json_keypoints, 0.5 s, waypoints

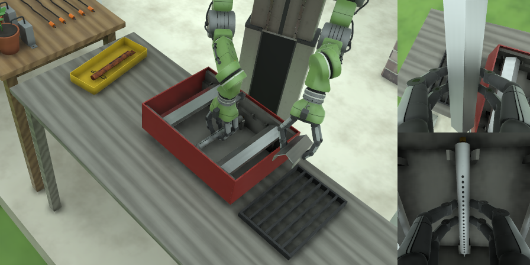R 377 -60 78, -2 -2 -100, 40 92 -3, 16, tips 19 -16 146, 18 16 147, -18 16 146, -18 -17 146. L 504 199 245, 50 0 -86, -11 -99 -6, 49, tips 18 32 146, 18 -33 146, -18 -33 146, -18 32 146. Base. Camera 1490 209 1263, -66 -20 -73, -37 92 8
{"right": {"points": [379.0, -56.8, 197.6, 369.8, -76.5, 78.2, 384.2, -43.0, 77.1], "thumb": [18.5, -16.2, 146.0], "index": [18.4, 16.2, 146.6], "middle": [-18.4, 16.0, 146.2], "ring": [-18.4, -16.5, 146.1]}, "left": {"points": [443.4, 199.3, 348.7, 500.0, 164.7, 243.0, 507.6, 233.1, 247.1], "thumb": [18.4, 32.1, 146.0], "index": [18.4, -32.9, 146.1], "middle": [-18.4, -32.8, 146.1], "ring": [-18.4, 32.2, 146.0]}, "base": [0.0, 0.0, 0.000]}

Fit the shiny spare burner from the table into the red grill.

{"right": {"points": [378.8, -57.4, 195.7, 366.1, -84.9, 76.5, 387.3, -35.6, 74.9], "thumb": [18.5, -26.5, 146.2], "index": [18.4, 27.2, 146.5], "middle": [-18.4, 26.4, 146.1], "ring": [-18.4, -26.1, 146.4]}, "left": {"points": [443.9, 199.4, 349.0, 501.3, 172.1, 243.7, 507.3, 225.9, 247.0], "thumb": [18.4, -1.8, 132.5], "index": [18.4, 15.5, 122.4], "middle": [-18.4, 15.6, 122.4], "ring": [-18.4, -15.7, 122.4]}}
